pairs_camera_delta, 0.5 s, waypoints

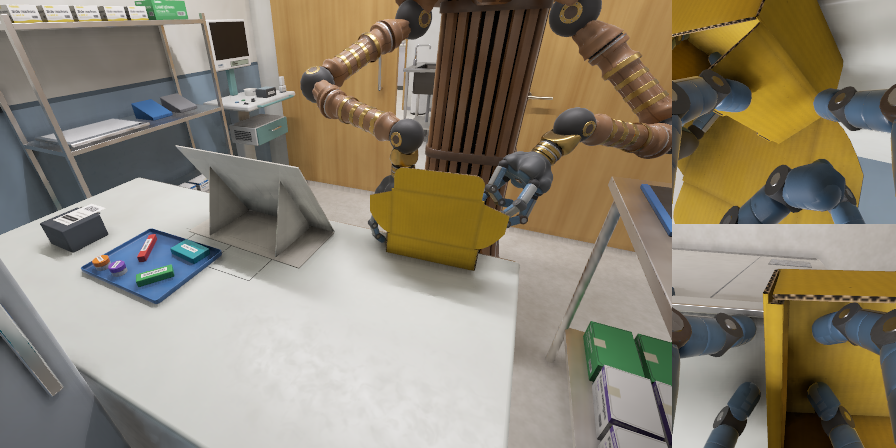R 171 27 962, 0 85 53, 37 49 -78, 66, tips 0 -43 179, 42 0 179, 0 43 179, -43 0 179. L 368 -25 829, -67 73 15, 74 64 22, 0, tips 0 45 178, 50 2 179, 0 26 113, -45 0 179. Base. Camera 549, -4 -86 -52

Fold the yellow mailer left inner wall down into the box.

R: position x=+0 y=+17 z=+10 rotation rx=+0.9 ry=-1.2 rz=+2.0 grip=+21 thumb thumb_x=+0 thumb_y=+0 thumb_z=+0 index index_x=+4 index_y=+6 index_z=+4 middle middle_x=+5 middle_y=+21 middle_z=+6 ring ring_x=+0 ring_y=+0 ring_z=+0 | L: position x=-7 y=+35 z=+19 rotation rx=+33.1 ry=-2.7 rz=-7.6 grip=+1 thumb thumb_x=+0 thumb_y=+0 thumb_z=+0 index index_x=-13 index_y=-6 index_z=-2 middle middle_x=+0 middle_y=-1 middle_z=+0 ring ring_x=+0 ring_y=+0 ring_z=+0 | base forward=+0 left=+0 turn_left=+0.0
